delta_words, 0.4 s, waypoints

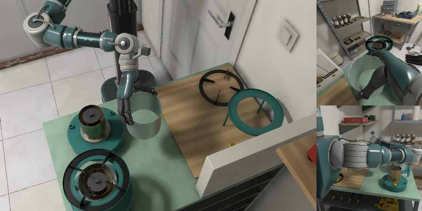R -25 940 599, 55 75 -36, -58 4 -81, 96, tips 16 -23 117, 22 116 119, 4 115 121, -13 112 119, -28 106 101. Base. Camera 1212, 2 84 55, 100 -3 0

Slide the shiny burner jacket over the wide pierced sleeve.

R left 105 up 41 away 18 cw 7 close 1t496515505i498480507m502486502r502490503l500500500 B500500500
